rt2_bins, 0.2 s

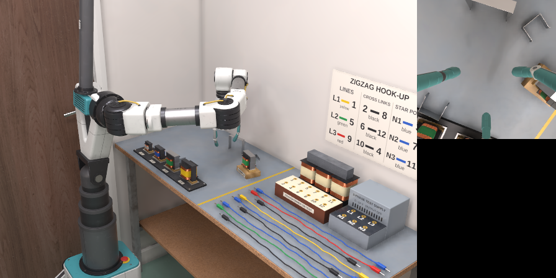R 563 -147 916, 1 1 -100, -5 -100 -1, 91, tips 0 -52 199, 45 25 200, -45 26 200. Base. Camera -622 -1761 1837, 51 75 -42, 82 -57 0

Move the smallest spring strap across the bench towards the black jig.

0 151 121 125 127 129 173 122 128 128 128 128 128 128 128 128 128 128 128 128
